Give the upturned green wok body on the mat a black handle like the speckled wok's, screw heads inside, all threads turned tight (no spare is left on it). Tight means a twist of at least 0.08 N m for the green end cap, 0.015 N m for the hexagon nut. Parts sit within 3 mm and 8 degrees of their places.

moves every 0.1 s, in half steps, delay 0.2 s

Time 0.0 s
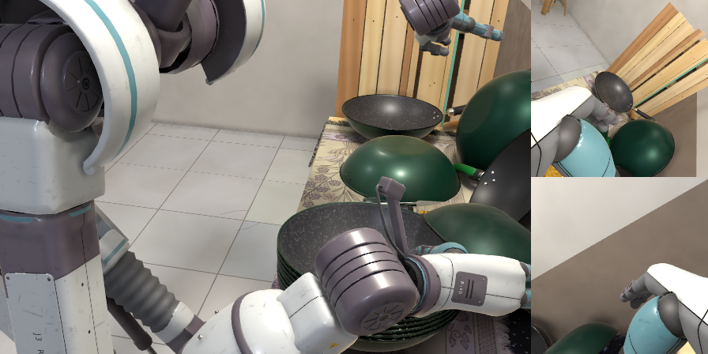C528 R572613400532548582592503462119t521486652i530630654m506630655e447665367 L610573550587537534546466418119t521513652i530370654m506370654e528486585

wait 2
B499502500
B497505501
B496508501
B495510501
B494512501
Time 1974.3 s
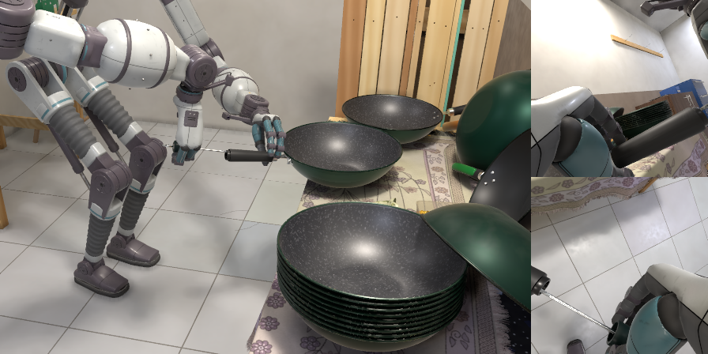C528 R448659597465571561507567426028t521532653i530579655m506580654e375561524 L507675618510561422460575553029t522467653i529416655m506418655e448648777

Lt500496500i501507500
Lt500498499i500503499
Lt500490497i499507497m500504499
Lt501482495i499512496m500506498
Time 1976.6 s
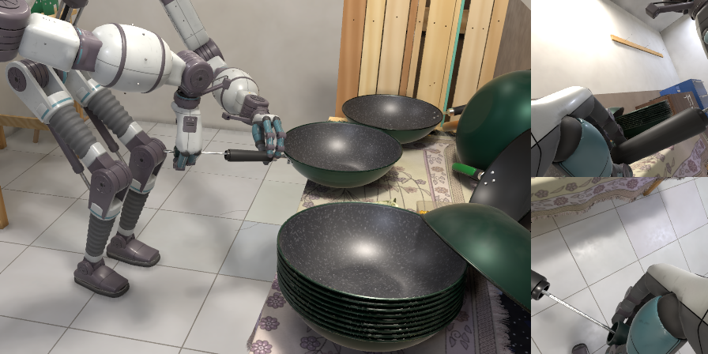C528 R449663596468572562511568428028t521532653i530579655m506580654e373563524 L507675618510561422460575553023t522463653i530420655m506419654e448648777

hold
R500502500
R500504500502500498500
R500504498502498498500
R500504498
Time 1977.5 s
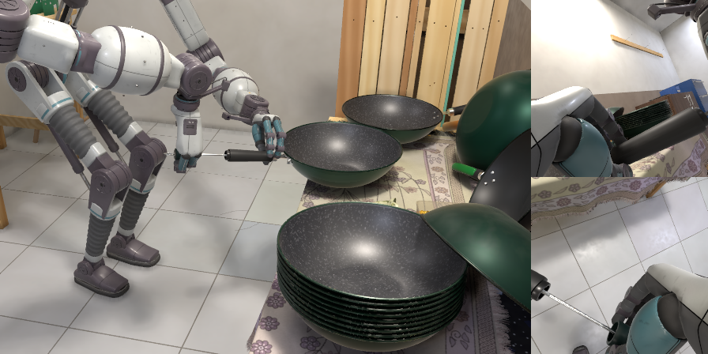C528 R449664596468572562513568428028t521532653i530579655m506580654e372563524 L507675618510561422460575553023t522463653i530420655m506419654e448648777

hold
hold
R498500500500498500500
hold
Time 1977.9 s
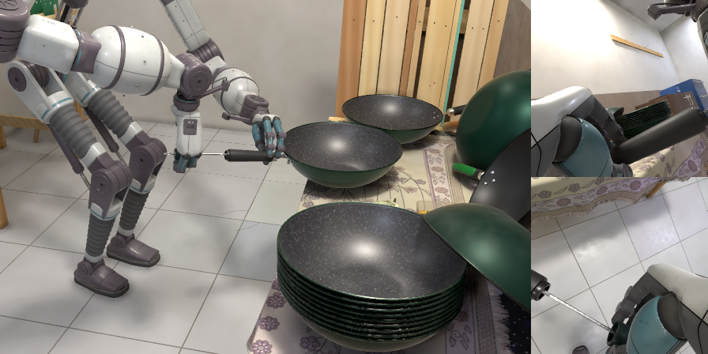C528 R449664596468572562513568428028t521531653i530579654m505580654e372563524 L507675618510561422460575553023t522463653i530420655m506419654e448648777

hold
Lt503480494i499515495
hold
hold
R502500500500500502500
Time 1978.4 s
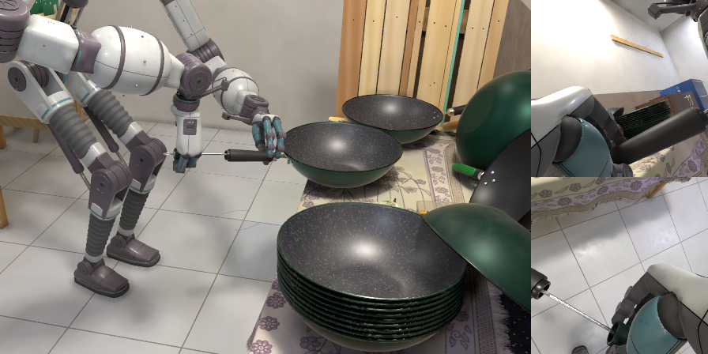C528 R449664596468572562513568428028t521531653i530579654m505580654e372563524 L507675618510561422460575553023t522463653i529420655m506419654e448648777

R504498501499500504500
hold
R504500499498500502500
R504500499499498504500
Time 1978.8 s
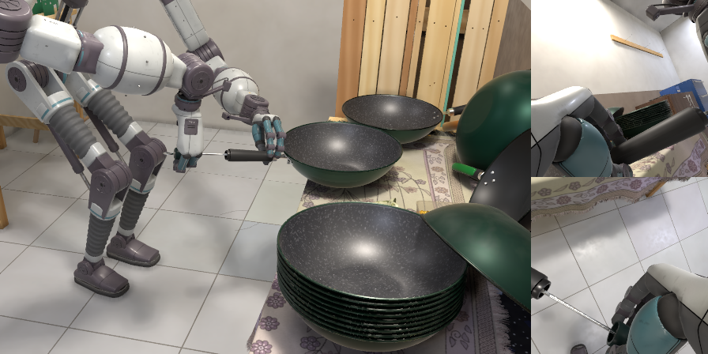C528 R449664596466571562512568428028t521531653i530579654m505580654e373563524 L507675618510561422460575553023t522463653i529420654m506419654e448648777

hold
hold
hold
R500498500
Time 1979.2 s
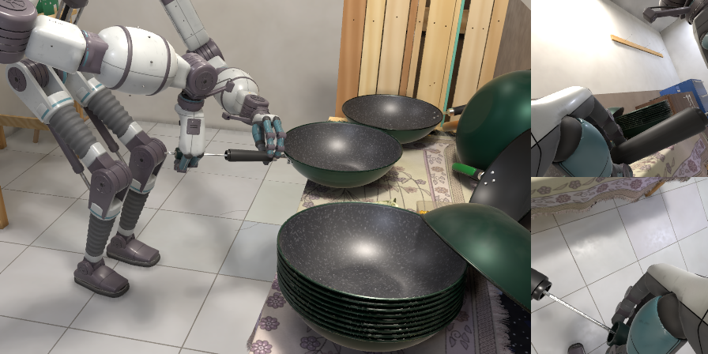C528 R450664596464571561511568428028t521531653i530579654m505580654e375563524 L507675618510561422460575553023t522463653i529420654m506419654e448648777

hold
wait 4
R502500500
hold
R502500500
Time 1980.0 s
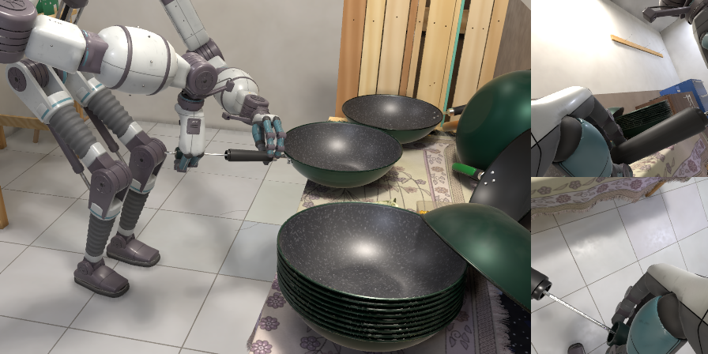C528 R450663596464571561511568428028t521531653i530579654m505580654e375563524 L507675618510561422460575553023t522463653i529420654m506419654e448648777

R502498500
R502498500500498502500
R502500500
R502500500500500500500
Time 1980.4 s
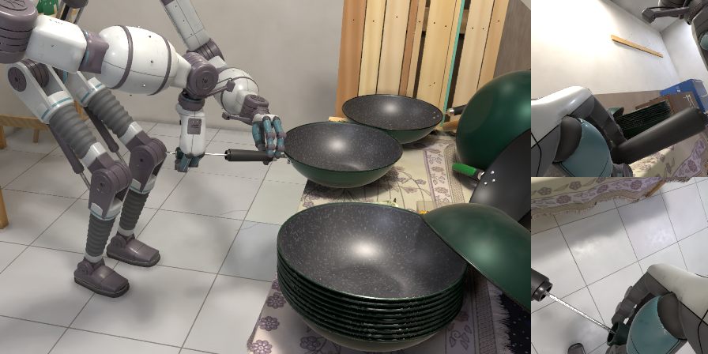C528 R450663596464571561511568428028t521531653i530579654m505580654e376563524 L507675618510561422460575553023t522463653i529420654m506419654e448648777

hold
hold
hold
hold
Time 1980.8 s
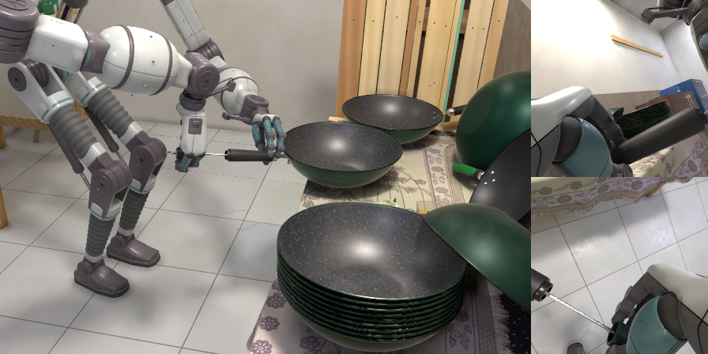C528 R450663596464571561511568428028t521531653i530579654m505580654e376563524 L507675618510561422460575553023t522463653i529420654m506419654e448648777

hold
hold
hold
R502500500
hold
R502500502
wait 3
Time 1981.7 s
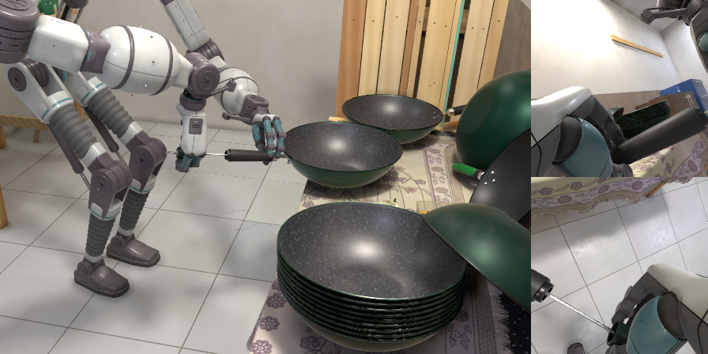C528 R451663596464571561512568428028t521531653i530579654m505580654e376564525 L507675618510561422460575553023t522463653i529420654m506419654e448648777

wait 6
R502500500
R502502502
R502502502
R502500502
hold
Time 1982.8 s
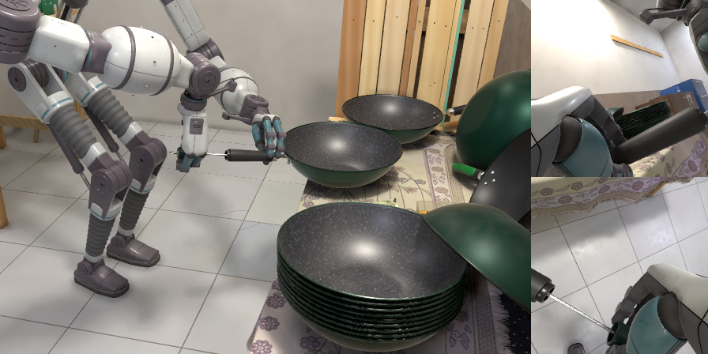C528 R451664596464571561511568428028t521531653i530579654m505580654e377564525 L507675618510561422460575553023t522463653i529420654m506419654e448648777

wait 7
R502500500
hold
R502500502
hold
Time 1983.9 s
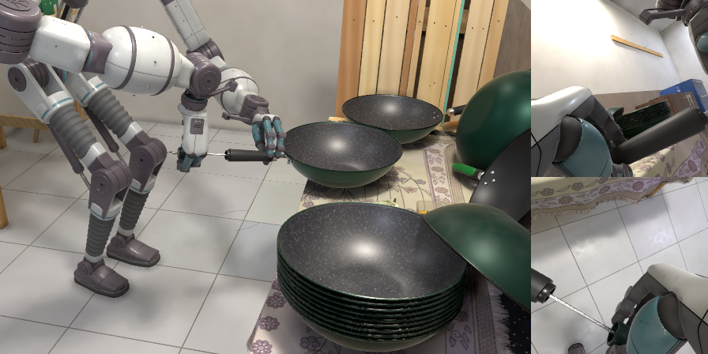C528 R452663596464571561511568428028t521531653i530579654m505580654e377564525 L507675618510561422460575553023t522463653i529420654m506419654e448648777

hold
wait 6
R502500500
hold
R502502500
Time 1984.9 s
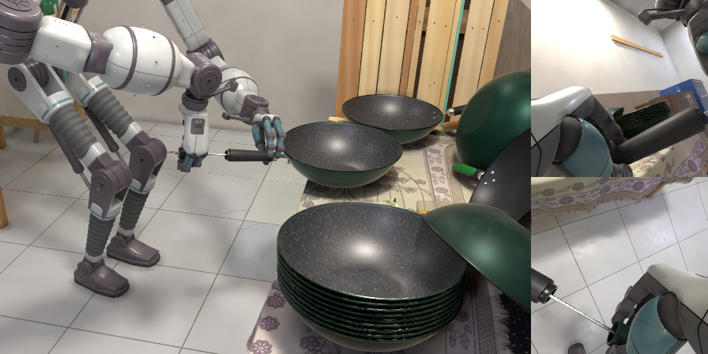C528 R452663596464571561511568428028t521531653i530579654m505580654e378564525 L507675618510561422460575553023t522463653i529420654m506419654e448648777

R504502499500498500500
hold
hold
hold
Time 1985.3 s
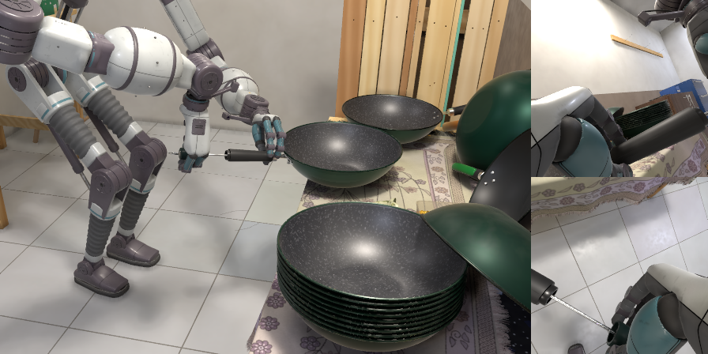C528 R453664596463571560512568428028t521531653i530579654m505580654e378564525 L507675618510561422460575553023t522463653i529420654m506419654e448648777

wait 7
R502498502
hold
R502500502
hold
hold
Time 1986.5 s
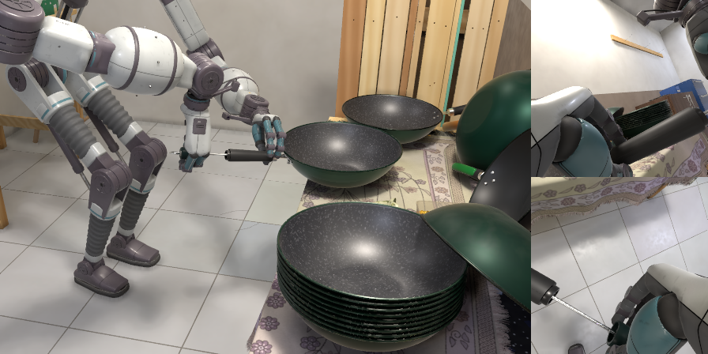C528 R453664596463571560512568428028t521531653i530579654m505580654e379564525 L507675618510561422460575553023t522463653i529420654m506419654e448648777

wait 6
R502500502
R502500502500502500500
R502500502
hold
hold
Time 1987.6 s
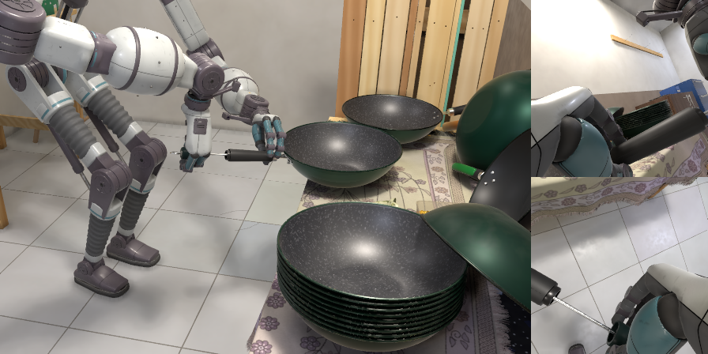C528 R453664597464571561511568428028t521531653i530579654m505580654e379564525 L507675618510561422460575553023t522463653i529420654m506419654e448648777

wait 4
Lm500505499
hold
hold
hold
R502500500
hold
R504500499500498502500
hold
R502502500t501518496i500488497m501494498
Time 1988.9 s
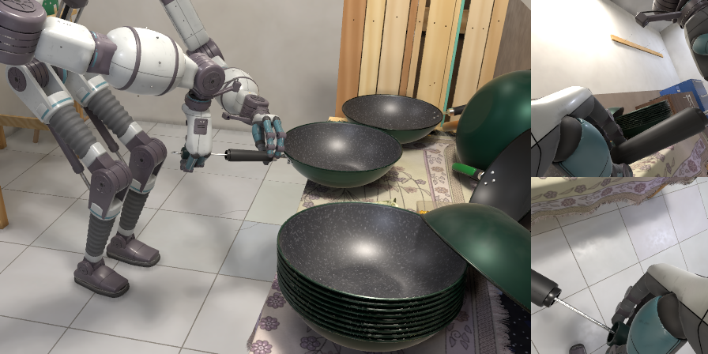C528 R454664597463570561512568428028t521531653i530579654m505580654e380565525 L507675618510561422460575553023t522463653i529420654m506419654e448648777

R502502500
hold
hold
hold
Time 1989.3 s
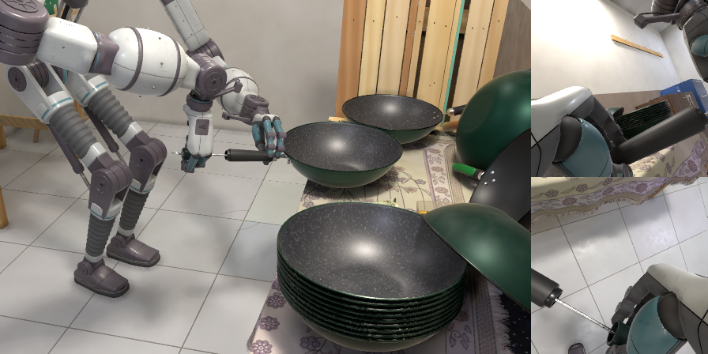C528 R454664597462570561512568428028t521531653i530579655m506580654e380565525 L507675618510561422460575553023t521463653i529420654m506419654e448648777

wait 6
R500500502500502498500
R502500502
R502500502
R502498502500502500500
R500500502
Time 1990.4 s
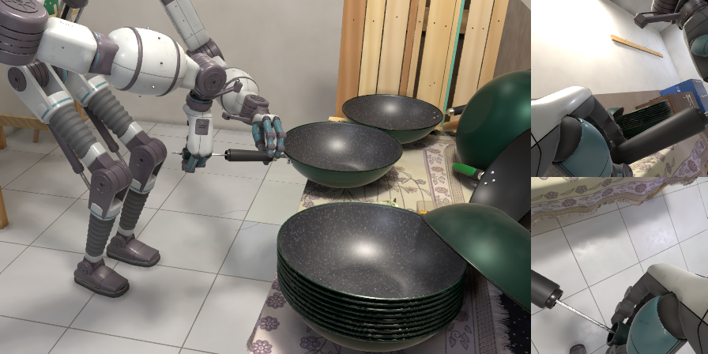C528 R455664597464571561511568428028t521531653i530579655m506580654e380565525 L507675618510561422460575553023t522463653i529420654m506419654e448648777

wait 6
Rt502518496i499487496
hold
hold
R502500500
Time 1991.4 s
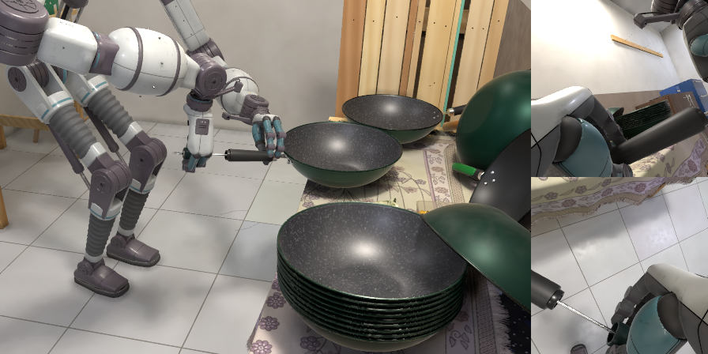C528 R455664597464571561511568428028t521531653i530579655m506580654e380565525 L507675618510561422460575553023t522463653i529420654m506419654e448648777

R504500501
R507500503
R507500503
R506500501
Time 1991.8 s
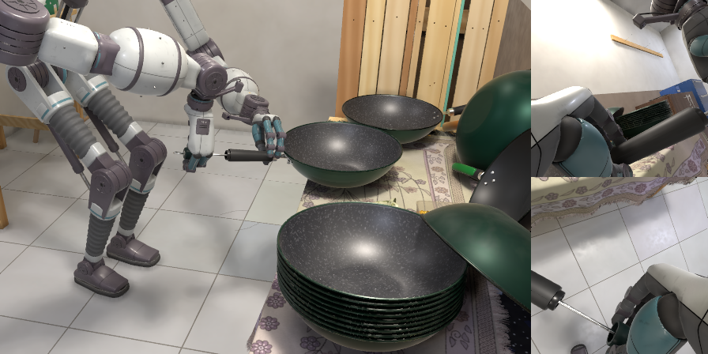C528 R456664597464571561511568428028t521531653i530579655m506580654e381565526 L507675618510561422460575553023t522463653i529420654m506419654e448648777

R506502501
R507502503
R507500503
R505500503
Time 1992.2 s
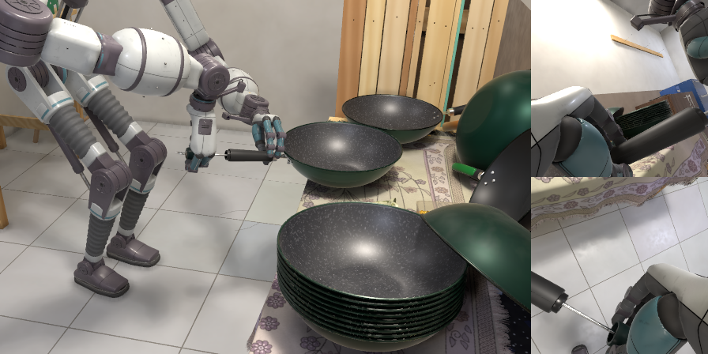C528 R457664598464571561511568428028t521531653i530579655m506580654e382566526 L507675618510561422460575553023t521463653i529420654m506419654e448648777

R505500503
R507502503
R506502501e511494502
R506500501
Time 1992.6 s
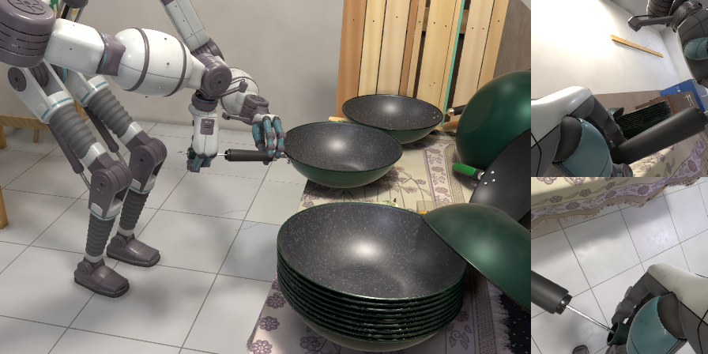C528 R458665598464571561511568428028t521531653i530579655m506580654e384566526 L507675618510561422460575553023t522463653i529420654m506419654e448648777

R506500501
R505502503
R507502503
R506500501
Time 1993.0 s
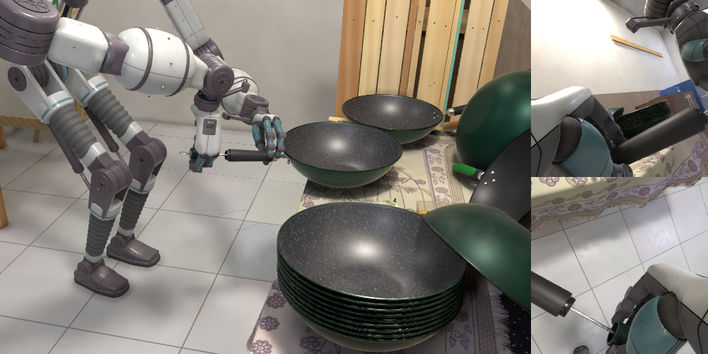C528 R459665599464571561511568428028t521531653i530579655m506580654e386565526 L507675618510561422460575553023t522463653i529420654m506419654e447648777

R506500501
R507500503
R507502503
hold
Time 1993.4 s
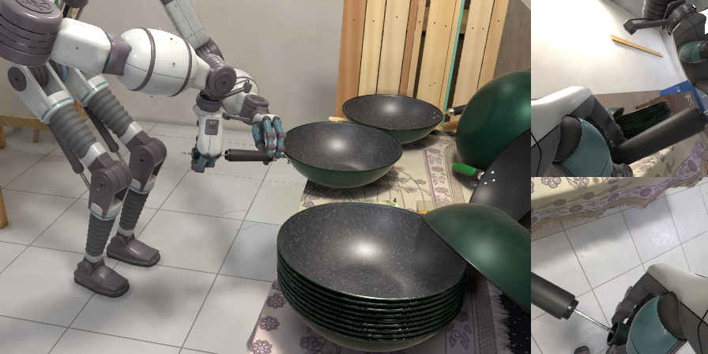C528 R461665599464571561511568428028t521531653i530579655m506580654e387566527 L507675618510561422460575553023t522463653i529420654m506419654e447648777

hold
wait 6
R502500502
R505500503
R507500503
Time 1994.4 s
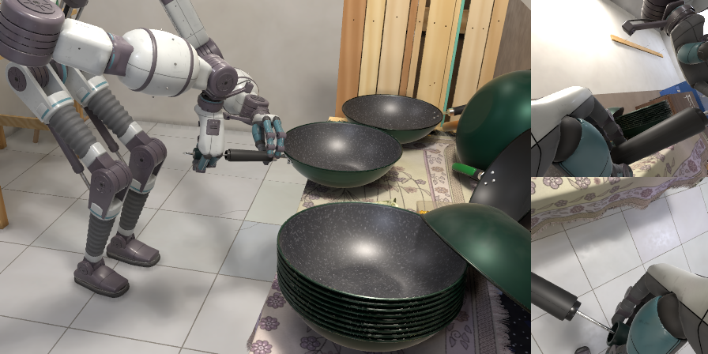C528 R462665600464571561511568428028t521531653i530579655m506580654e388566527 L507675618510561422460575553023t522463653i529420654m506419654e447648777

R506502501
R504502501
R505500503t503518496
R507500503
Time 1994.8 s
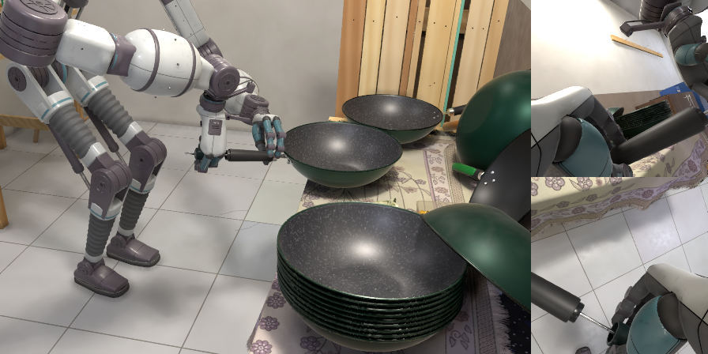C528 R463666600464571561511568428028t521531653i530579655m506580654e389566527 L507675618510561422460575553023t522463653i529420654m506419654e447648777

R507502503
R507502503
R507500503
R507500503
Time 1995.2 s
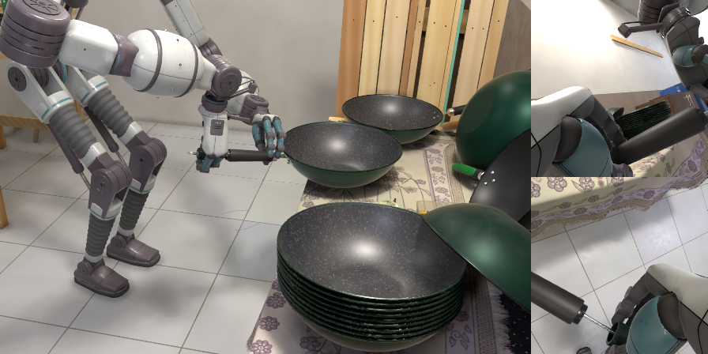C528 R464666601464571561511568428028t521531653i530579655m506580654e390567528 L507675618510561422460575553023t522463653i529420654m506419654e447648777

R507500503
R504502501
R504502501
R507500503
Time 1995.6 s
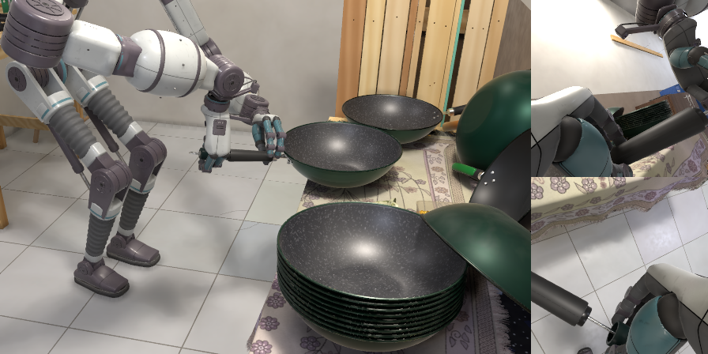C528 R465666601464571561511568428028t522531653i530579655m506579654e391567528 L507675618510561422460575553023t522463653i529420654m506419654e447648777

R507500503
R507500503
R507502503
R507502503
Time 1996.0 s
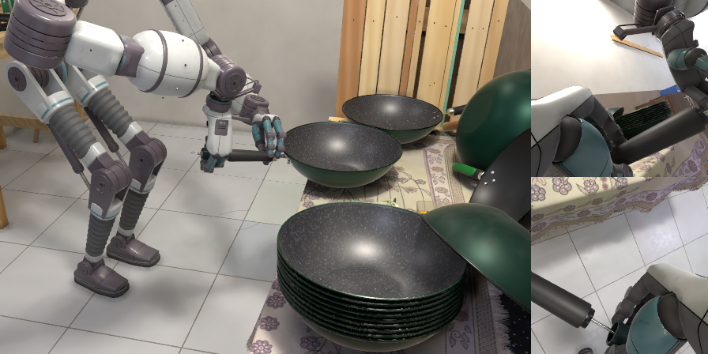C528 R467666602464571561511568428028t522531653i530579655m506579654e393567529 L507675618510561422460575553023t522463653i529420654m506419654e447648777

hold
R504500501
R507500503
R507500503
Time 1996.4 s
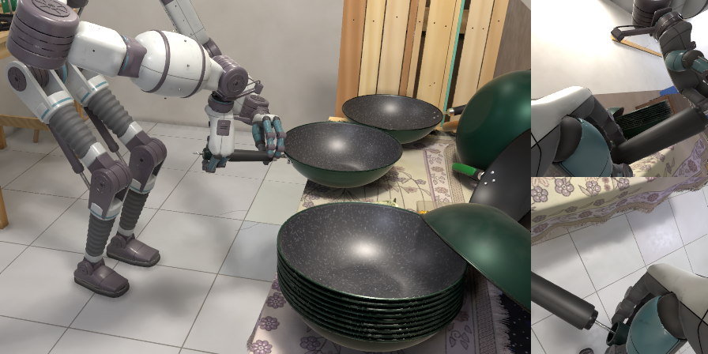C528 R468666602464571561511568428028t522531653i530579655m506579654e394568529 L507675618510561422460575553023t522463653i529420654m506419654e447648777

R507502503
R506502501
R506500501
R505500503
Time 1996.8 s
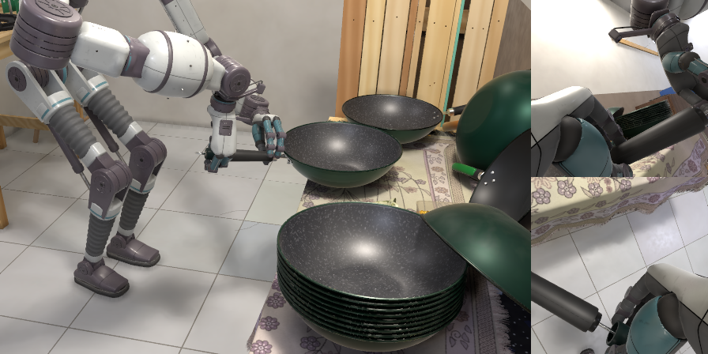C528 R469667602464570561511568428028t522531653i530579655m506579654e395568530 L507675618510561422460575553023t522463653i529420654m506419654e447648777

R505502503
R504502501
hold
hold
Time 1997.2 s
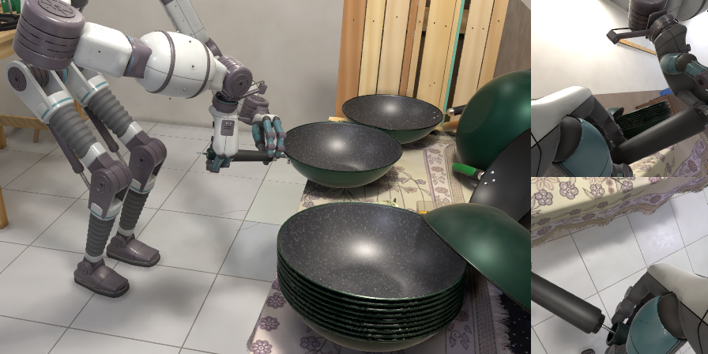C528 R470667603464570561511568428028t522531653i530579655m506579654e396568530 L507675618510561422460575553023t522463653i529420654m506419654e447648777

Rt501518496
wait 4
R502500502
Lt502480494
R502500502
R504500501
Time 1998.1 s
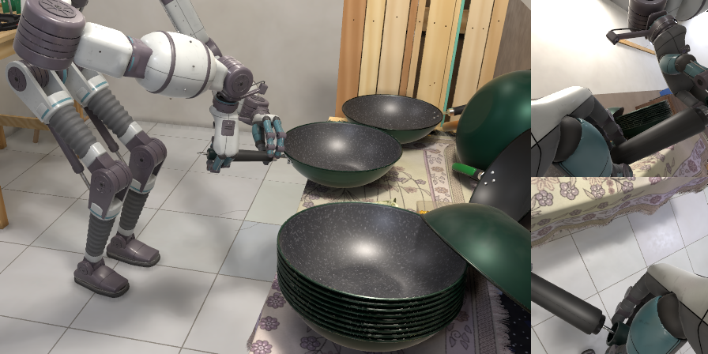C528 R471667603464571561511568428028t521531653i530579655m506579654e397568530 L507675618510561422460575553023t522463653i529420654m506419654e447648777

R504502501500498500500
R504502501
hold
R502500502
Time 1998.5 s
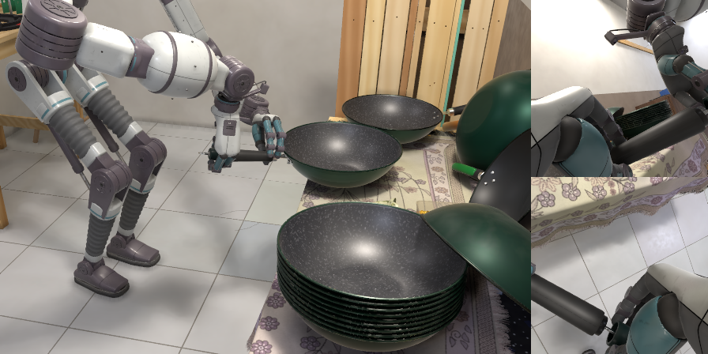C528 R471667603464570561511568428028t521531653i530579655m506580654e398569531 L507675618510561422460575553023t521463653i529420654m506419654e447648777

R502500502
R504500501
R504500501
R502502502
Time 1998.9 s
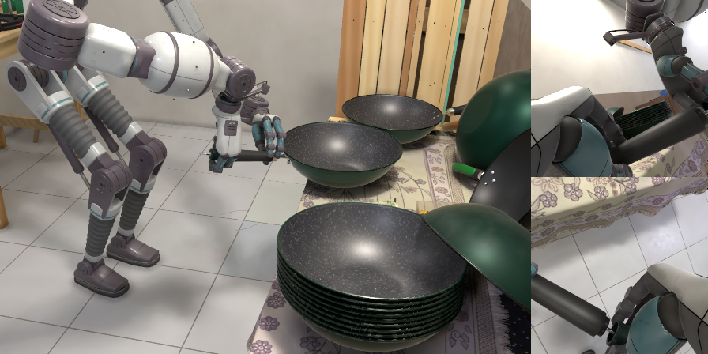C528 R472667604464571561511568428028t521531653i530579655m506579654e398569531 L507675618510561422460575553023t521463653i529420654m506419654e447648777

R502502502
R504500501
hold
hold
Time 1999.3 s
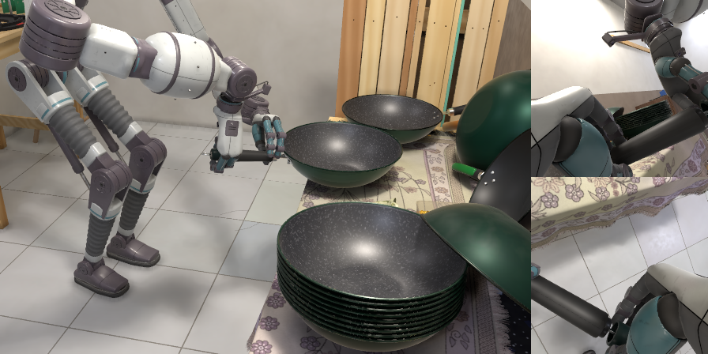C528 R473668604464570561511568428028t521531653i530579655m506579654e399569531 L507675618510561422460575553023t521463653i529420654m506419654e447648777

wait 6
R500500502
R502502502
hold
hold
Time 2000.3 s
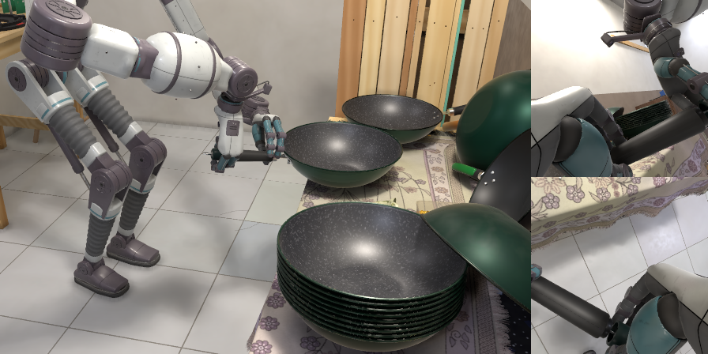C528 R473668604464571561511568428028t521531653i530579655m506580654e399569531 L507675618510561422460575553023t521463653i529420654m506419654e447648777

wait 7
R502500502
hold
hold
hold
hold
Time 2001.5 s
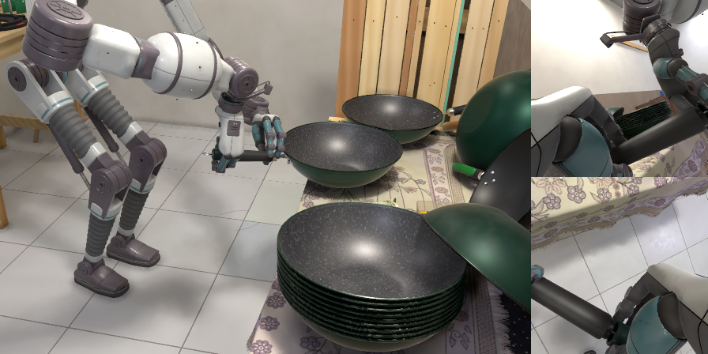C528 R474668604464571561511568428028t521531653i530579655m506580654e400569531 L507675618510561422460575553023t521463653i529420654m506420654e447648777

Lm501506498
hold
hold
hold
R502500500
hold
R502500502
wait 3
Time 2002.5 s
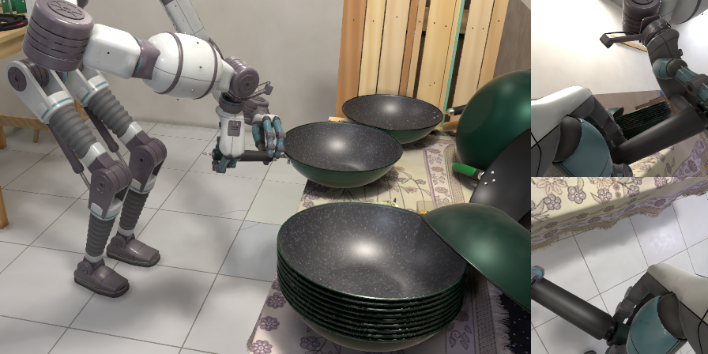C528 R474668604464571561511568428028t521531653i530579655m506579654e400569532 L507675618510561422460575553023t521463653i529420654m506420654e447648777

hold
hold
hold
hold
hold
R502500500
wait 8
R502500502
hold
hold
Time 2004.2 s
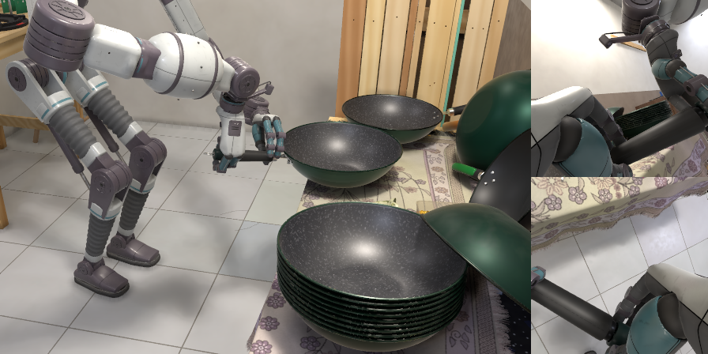C528 R474668605464571561511568428028t521531653i530579655m506579654e400570532 L507675618510561422460575553023t521463653i529420654m506420654e447648777

hold
Lt503480495
hold
hold
hold
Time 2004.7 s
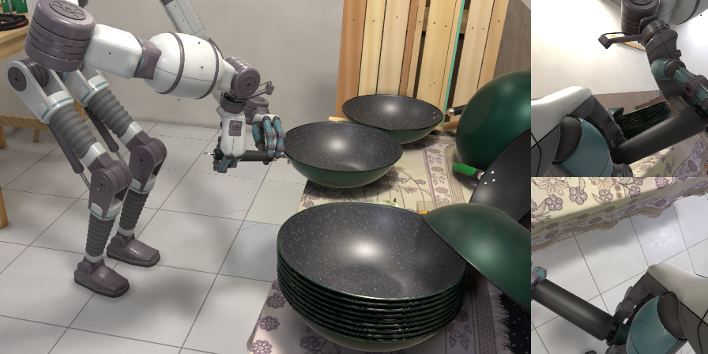C528 R475668605464571561511568428028t521531653i530579655m506579654e401570532 L507675618510561422460575553023t521463653i529420654m506420654e447648777

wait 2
R502500500
hold
R502502502
hold
Rt500518496i500487496
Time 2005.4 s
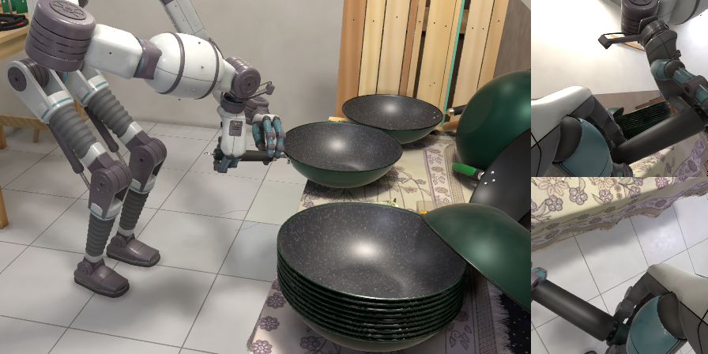C528 R475668605464570561511568428028t521531653i530579655m506579654e401570532 L507675618510561422460575553023t522463653i529420654m506420654e448648777

hold
hold
hold
R500500500
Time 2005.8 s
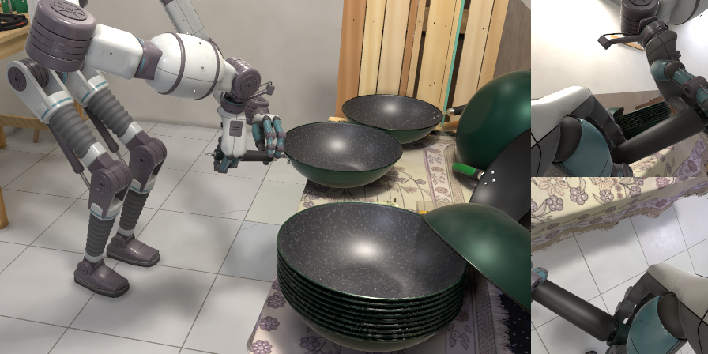C528 R475668605464571561511568428028t521531653i530578655m506579654e401570532 L507675618510562422460574554023t522463653i529420654m506420654e448648777

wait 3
R502500500
hold
hold
R500502502
hold
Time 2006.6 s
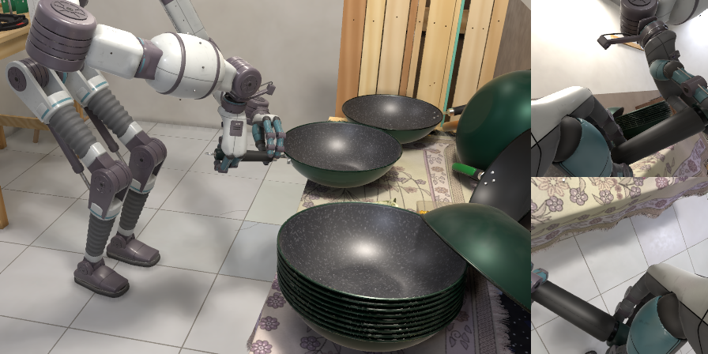C528 R475668605464570561511568428028t521531653i530578655m506579654e401570532 L507675618510561422460575553023t522463653i529420654m506420654e448648777

hold
L500500500
hold
hold
hold
R502500500t502519496
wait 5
Lt504479493i501514496
hold
hold
hold
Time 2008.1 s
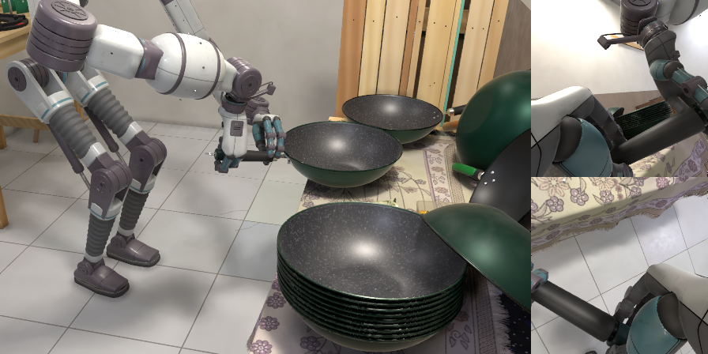C528 R476668605464570561511568428028t521531653i530578655m506579654e401570532 L507675618510561422460575553023t522463653i530420655m506420654e447648777

R498500500
R498500500493498497500
R498498502480496494500
R499496504472494491500e528482507
R499494506469492488500
